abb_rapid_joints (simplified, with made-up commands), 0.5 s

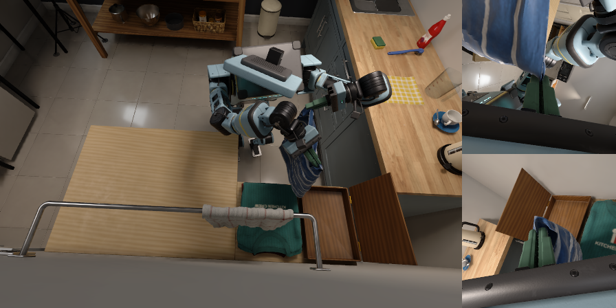R joints 142 8 -50 58 72 -81 40, 668 -4 461, 63 53 -56, 35 -84 -41, 2. L joints 145 27 -55 78 133 -81 68, 460 33 490, -8 -87 -49, -5 -49 87, 3. Torso joints 321. Base. Camera 884 -368 1131, -40 11 -91, 18 98 4
T_ROB_R: MoveAbsJ [141.7,7.9,-50.1,58.2,72.2,-80.7,39.8], v10, fine, tool0;
T_ROB_R: g_MoveTo 2.4;
T_ROB_L: MoveAbsJ [144.6,27.4,-55.0,77.5,132.8,-81.4,68.2], v10, fine, tool0;
T_ROB_L: g_MoveTo 2.6;
Set_torso [320.7];
Set_base [0.0,0.0,0.0];

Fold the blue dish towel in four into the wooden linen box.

T_ROB_R: MoveAbsJ [141.7,8.0,-50.1,58.3,72.2,-80.7,39.8], v150, fine, tool0;
T_ROB_R: g_MoveTo 0.0;
T_ROB_L: MoveAbsJ [144.6,27.5,-55.0,77.7,132.8,-81.4,68.3], v150, fine, tool0;
T_ROB_L: g_MoveTo 0.0;
Set_base [51.9,45.0,0.1];
